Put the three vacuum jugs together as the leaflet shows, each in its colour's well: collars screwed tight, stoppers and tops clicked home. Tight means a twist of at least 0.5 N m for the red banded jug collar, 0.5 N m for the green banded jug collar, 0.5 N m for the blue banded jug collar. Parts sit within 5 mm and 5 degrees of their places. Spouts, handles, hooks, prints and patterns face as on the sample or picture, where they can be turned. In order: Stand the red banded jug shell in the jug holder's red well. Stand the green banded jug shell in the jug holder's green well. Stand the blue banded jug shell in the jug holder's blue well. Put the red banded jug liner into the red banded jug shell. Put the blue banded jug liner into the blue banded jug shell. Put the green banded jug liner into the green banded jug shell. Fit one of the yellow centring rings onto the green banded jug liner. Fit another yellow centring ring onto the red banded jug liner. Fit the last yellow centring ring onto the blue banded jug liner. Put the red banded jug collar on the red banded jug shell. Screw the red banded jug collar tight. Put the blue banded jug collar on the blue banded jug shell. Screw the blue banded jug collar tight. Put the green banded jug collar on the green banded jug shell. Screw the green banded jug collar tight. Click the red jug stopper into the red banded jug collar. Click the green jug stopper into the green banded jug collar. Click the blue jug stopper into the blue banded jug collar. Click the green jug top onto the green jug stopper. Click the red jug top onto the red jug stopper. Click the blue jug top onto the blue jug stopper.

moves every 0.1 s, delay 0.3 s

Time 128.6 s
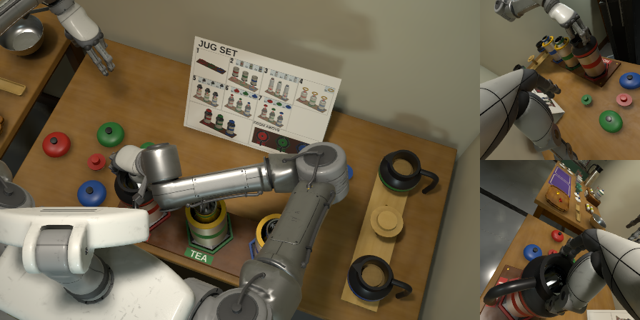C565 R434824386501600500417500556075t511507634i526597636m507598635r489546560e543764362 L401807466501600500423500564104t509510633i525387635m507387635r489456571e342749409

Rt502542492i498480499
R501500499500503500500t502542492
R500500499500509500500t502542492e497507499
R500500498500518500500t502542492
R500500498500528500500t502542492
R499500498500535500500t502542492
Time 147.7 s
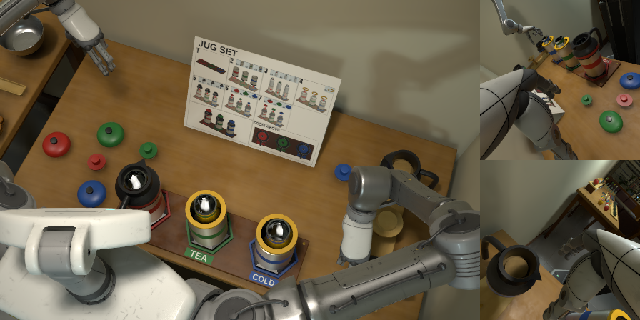C565 R574835337499600501493501400098t509494633i526608635m507608635r489543571e593723309 L402807466501600500423500564104t509510633i525387635m507387635r489456571e342749409

R508503497
hold
hold
hold
R500502498
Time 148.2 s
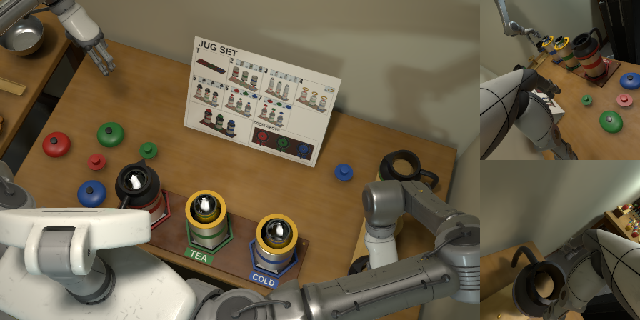C565 R585839333499600500512501401098t509494633i526608635m507608635r489543571e594724307 L402807466501600500423500564104t509510633i525387635m507387635r489456571e342749409

R500506497500499499500
R500511497
R499514498t500503500i500498500m500499500
R500517498t501506500i500495500m500495500
R500517499t501509500i500492500m500492500
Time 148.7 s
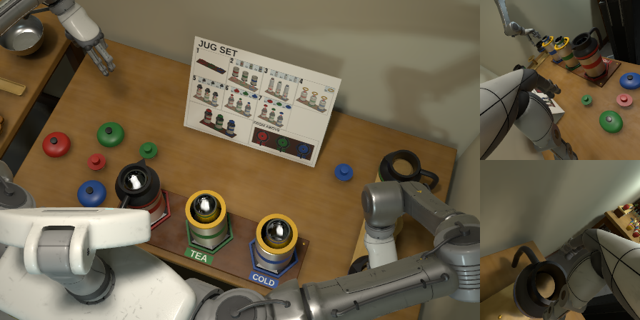C565 R585841333500600500513500401098t509494633i526608635m507608635r489543571e593726308 L402807466501600500423500564104t509510633i525387635m507387635r489456571e342749409

R500513499t502510500i500491500m500490500
R500508499t502510500i500490500m500489500
R499504499500500500500t500499500i500489500m500489500
Rt500509501i499497501m500497500
R500501499t502528499i499492501m500492499r500501497
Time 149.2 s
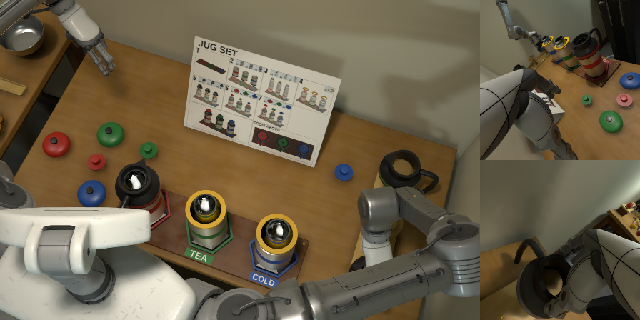C565 R585849332500600500513500401079t511504634i526598635m507599635r489543571e593731310 L402807466501600500423500564104t509510633i525387635m507387635r489456571e342749409

Rt504545494i498486500m499487498r500500497
Rt504545492i498481499m499482497r500500497
Rt503543492i498479499m500479497r500500497
R500500498t503542493i498478499r500500497
R500495499t503542493r500500497
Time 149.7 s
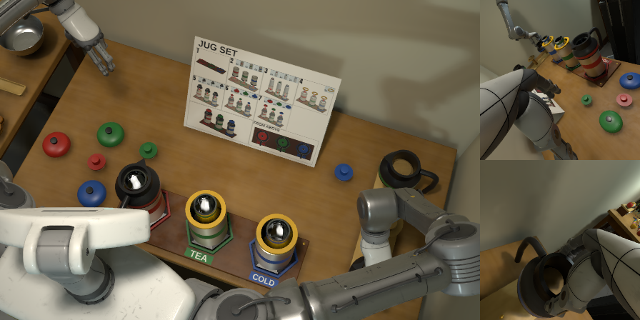C565 R585849333500600500513500401075t511507634i526598636m506598635r489544569e593732310 L402807466501600500423500563104t509510633i525387635m507387635r489456571e342749409

R500488499t503542492r500501497
R498474500500501500500t503542492r500501497
R495461500500502500500t503542492r500501497
R488451502500506500500t503542492
R481448504499510500500t503542492r500501498e499472491
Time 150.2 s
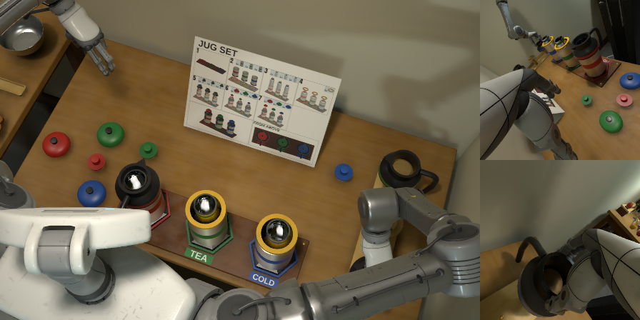C565 R585846332500600500513500401075t511507634i526597636m507598635r489544564e593728308 L402807466500600500423500564104t509510633i525387635m507387635r489456571e342749409

R472451509499515500500t503542492e497477498
R463457513500519500500t502542492r500502499e496483503
R452464516500525500500t502542492e496488507
R445469517500529500500t502542492e496493510
R441476518500531501500t502542492e496498513
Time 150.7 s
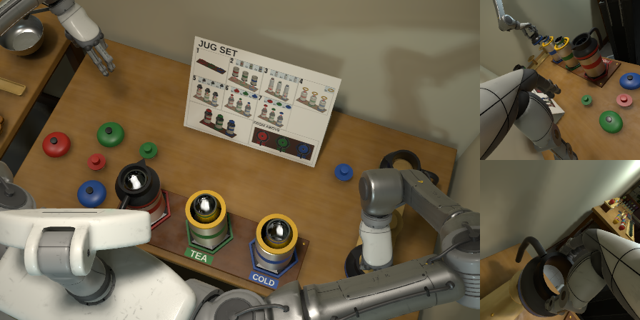C565 R575822335501600500495500400075t511507634i526598636m507598635r489546560e593714303 L402807465501600500423500563104t509510633i525387635m507387635r489456571e342749409

R441483518500531501500t502542492e496501515
R441490518500531501500t502542492e495504518
R443496518500530501500t502542492e495506519
R448501516501527502500t502542492e495508518
R456504513501523502500t502542492
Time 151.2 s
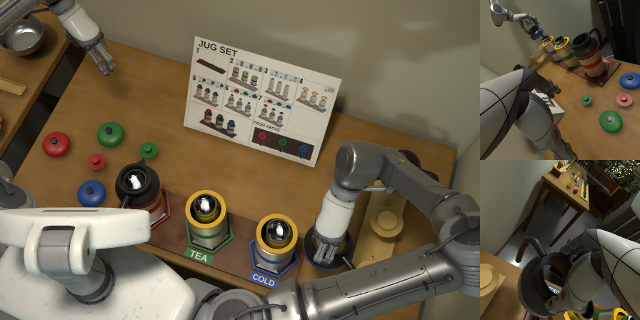C565 R547809345502600500446501416075t511507634i526598636m507598635r489547560e591712309 L402807466501600500423500564104t509510633i525387635m507387635r489456571e342749409

R469504509501517502500t502542492
R481503505501511501500t502542492
R491502502t502542492
Rt502542492
Rt502542492
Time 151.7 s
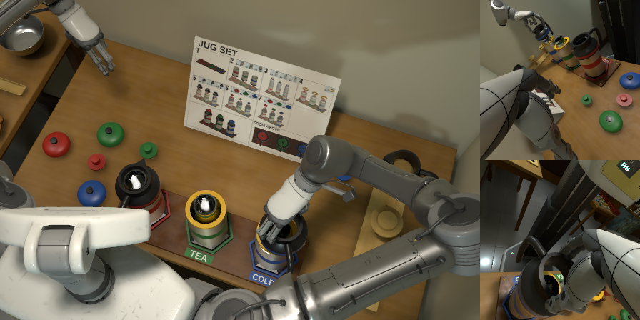C565 R524810353501600499417501444075t511507634i526597636m507598635r489547560e589715316 L402807466501600500423500564104t509510633i525387635m507387635r489456571e342749409

Rt502542492
Rt501542492
R501502500t501542492
R502506501t501542492
R502513501499499500500t501542492
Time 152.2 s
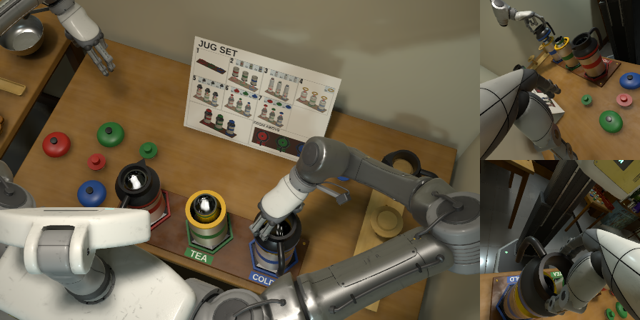C565 R523810353501600500416501446075t511507634i526597636m507598635r489547560e589715316 L402807466501600500423500563104t509510633i525387635m507387635r489456571e342749409

R501519500t501542492
R500521499t501542492
R500519499t501542492
R500515499t501542492
R500510498t501542492
